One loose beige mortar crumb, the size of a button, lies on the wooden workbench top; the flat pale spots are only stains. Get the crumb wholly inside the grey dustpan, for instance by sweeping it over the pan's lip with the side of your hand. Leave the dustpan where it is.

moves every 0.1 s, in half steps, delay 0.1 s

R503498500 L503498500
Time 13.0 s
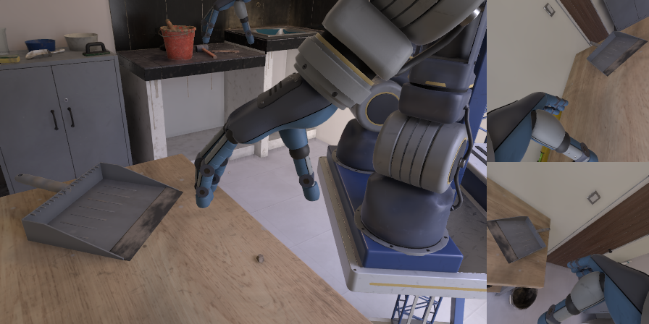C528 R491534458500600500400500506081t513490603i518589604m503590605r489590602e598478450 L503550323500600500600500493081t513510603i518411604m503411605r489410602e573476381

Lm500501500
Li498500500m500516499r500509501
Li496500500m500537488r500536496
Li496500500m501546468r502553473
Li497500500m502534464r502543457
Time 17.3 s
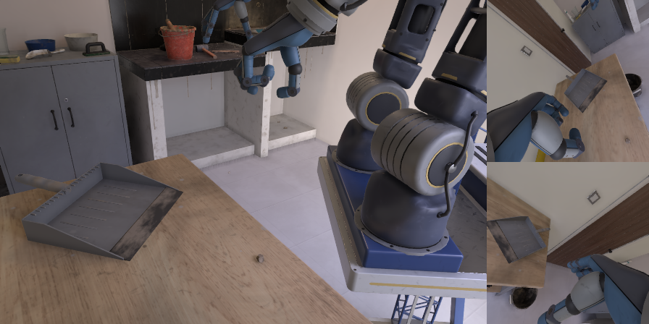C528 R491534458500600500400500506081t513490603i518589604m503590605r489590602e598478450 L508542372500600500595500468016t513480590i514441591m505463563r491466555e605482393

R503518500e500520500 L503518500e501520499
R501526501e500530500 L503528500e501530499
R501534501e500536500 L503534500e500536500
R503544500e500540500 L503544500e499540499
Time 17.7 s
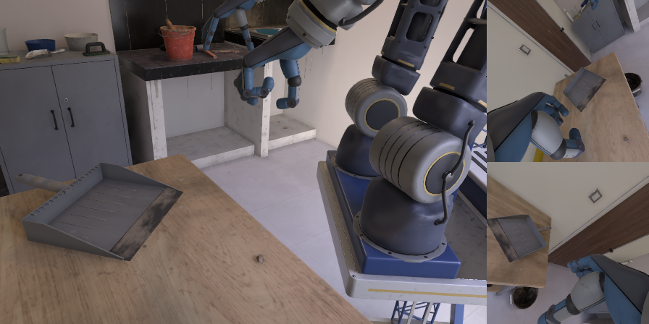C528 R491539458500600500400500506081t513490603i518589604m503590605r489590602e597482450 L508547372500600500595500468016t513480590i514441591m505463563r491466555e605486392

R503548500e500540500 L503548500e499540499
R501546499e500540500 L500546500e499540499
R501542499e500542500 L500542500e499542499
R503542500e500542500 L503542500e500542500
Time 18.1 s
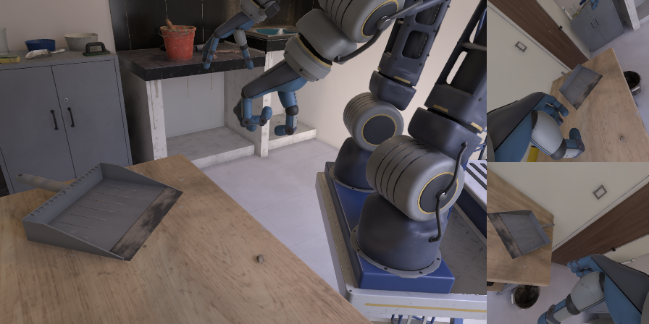C528 R491550458500600500400500506081t513490603i518589604m503590605r489590602e597490450 L508557372500600500595500468016t513480590i514441591m505463563r491466555e605495392

R503538500e500542500 L503538500e501542501
R501538501e500542500 L503538500e500542500
R500540500e500542500 L503540500e500542500
R501540499e500542500 L503540500e500542500
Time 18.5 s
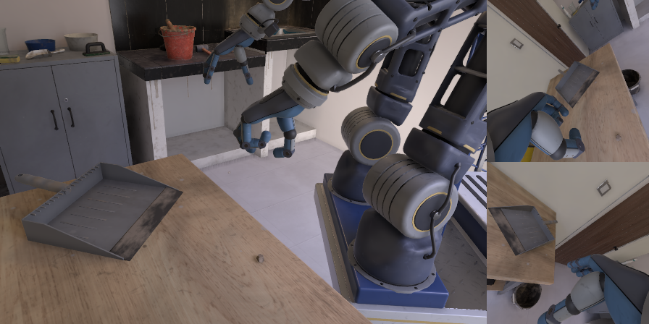C528 R491559458500600500400500506081t513490603i518589604m503590605r489590602e597500450 L508566372500600500595500468016t513480590i514441591m505463563r491466555e605504392

R503540500e500542500 L500540500e500542500
R503538500e500542500 L500538500e500542500
R503540500e500542500 L503540500e500542500
R501540499e500542500 L503540500e500542500
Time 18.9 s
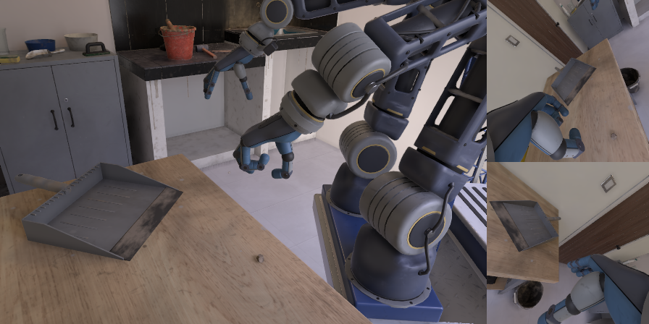C528 R491568458500600500400500506081t513490603i518589604m503590605r489590602e597509450 L508575372500600500595500468016t513480590i514441591m505463563r491466555e605513392

R501540499e500542500 L503540500e500542500
R501540501e500542500 L500540500e500542500
R501540501e500542500 L501542499e500542500
R503540500e500542500 L503540500e500542500
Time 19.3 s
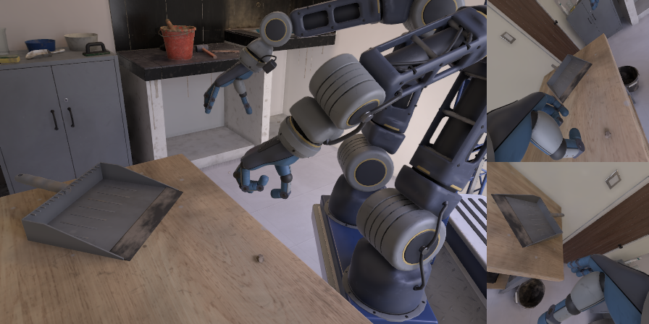C528 R491577458500600500400500506081t513490603i518589604m503590605r489590602e597518450 L508584372500600500595500468016t513480590i514441591m505463563r491466555e605522392

R501538499e500542500 L503538500e500542500
R501540499e500542500 L500538500e500542500
R501542499e500542500 L500542500e499542501
R503542500e500542500 L503542500e500542500
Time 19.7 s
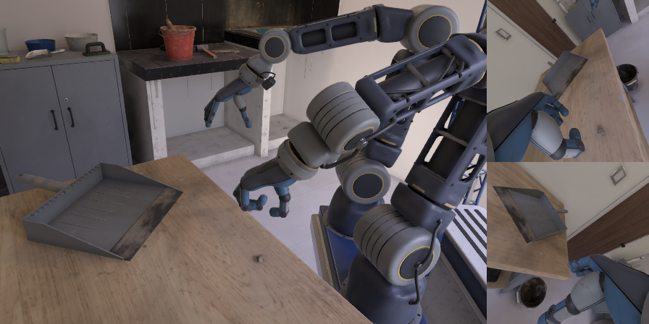C528 R491586458500600500400500506081t513490603i518589604m503590605r489590602e597527450 L508593372500600500595500468016t513480590i514441591m505463563r491466555e605531392

R501538501e500542500 L503540500e500542500
R501536501e500542500 L503536500e500542500
R503530500e501542499 L500530500e500542503
R503522500e503534500 L500522500e501534501
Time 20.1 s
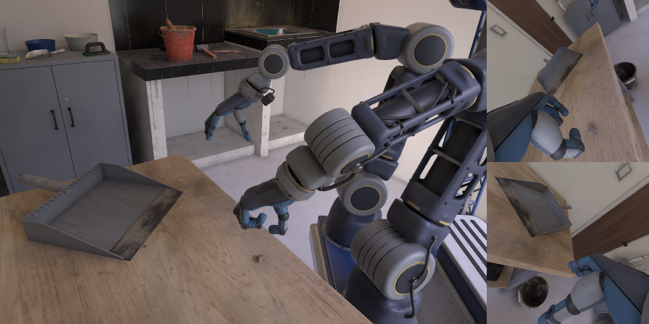C528 R491595458500600500400500506081t513490603i518589604m503590605r489590602e597536450 L508602372500600500595500468016t513480590i514441591m505463563r491466555e605540392

R501512499e500518500 L503512500e500518500
hold
hold
hold
hold
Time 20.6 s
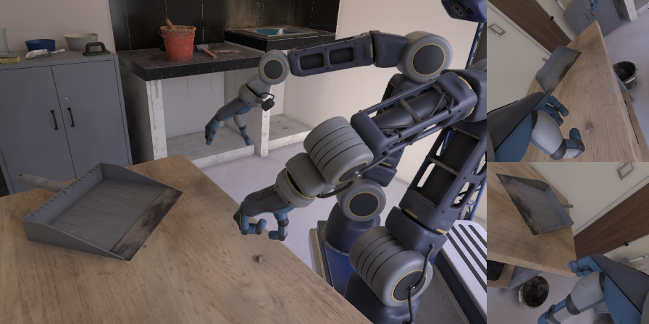C528 R491597458500600500400500506081t513490603i518589604m503590605r489590602e598540450 L508604372500600500595500468016t513480590i514441591m505463563r491466555e605545393

L500516500t501499500i500501500m500500499
L501534501t501496499i501503499m500500498r500500499
L503544503t500499500i500501500m500500499r501500500
L501546501t500497499i500503499m500500498r500500499
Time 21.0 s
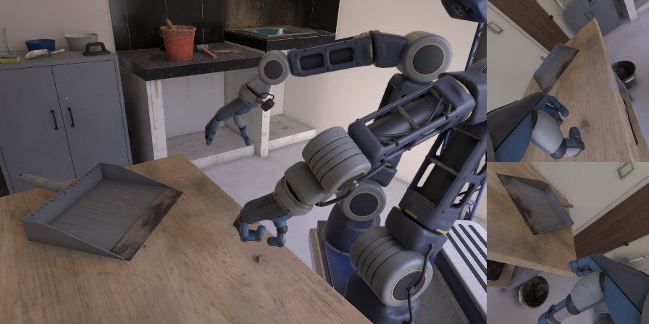C528 R491597458500600500400500506081t513490603i518589604m503590605r489590602e598540450 L508609373500600500595500468013t514478590i514442591m505463562r491466555e605544392

L501542499t500501500i500500501m500500501r500500501
L501536499t500498500i500503500m500500499r500500499
L503526500t500501501i500499501m500500501r500500501
L501516501m500500501
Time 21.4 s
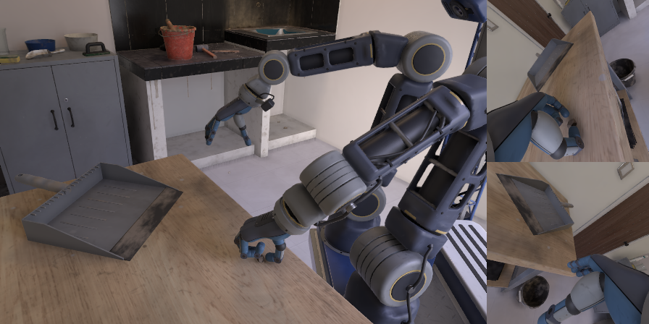C528 R491597458500600500400500506081t513490603i518589604m503590605r489590602e598540450 L508617373500600500595500468011t514477590i514444591m505463561r492466554e603543390

L501508501
hold
L503506500t500496501i500503501
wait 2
Lt500497501i500504501
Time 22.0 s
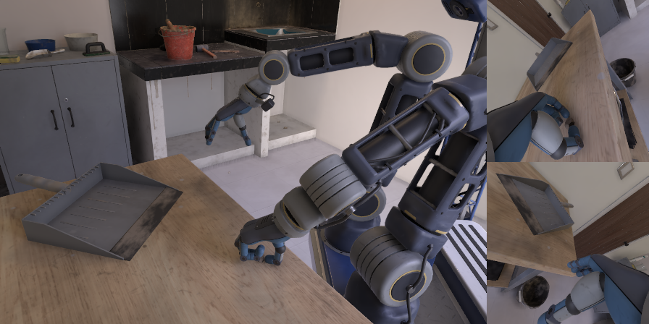C528 R492597458500600500400500506081t513490603i518589604m503590605r489590602e598540450 L508618373499600500595501468009t514476590i515446590m505464562r492466555e603543389

hold
Lt500502501i500504501
Li500504501
hold
Li500504501
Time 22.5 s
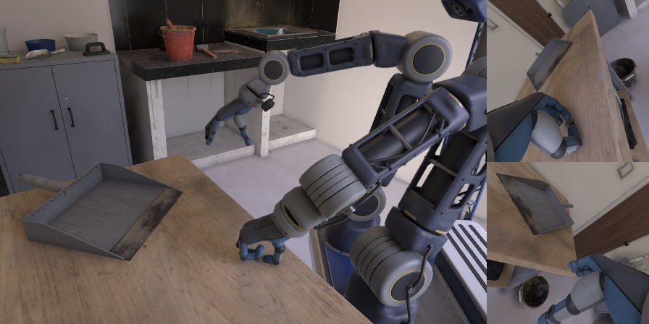C528 R491597458500600500400500506081t513490603i518589604m503590605r489590602e598540450 L508618373499600500595501469005t514475590i515451591m505464562r492466555e602543389

hold
Li500504501
Lt501499500i500501500
Lt501496499i500502499m500500498r500500497
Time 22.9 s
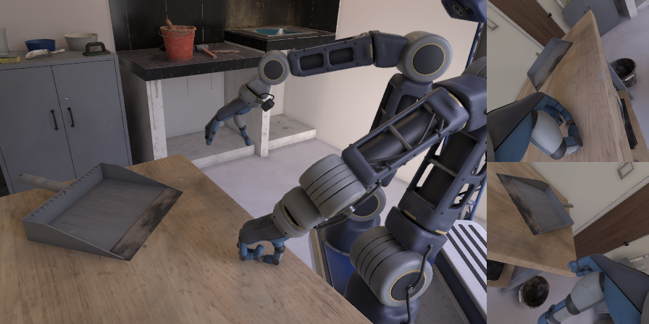C528 R491597458500600500400500506081t513490603i518589604m503590605r489590602e598540450 L508618373499600500595501469005t514476590i516453591m505464562r492466555e602543389

Li500501499m500500497
Li501503499
Lm500500497r500500498
hold
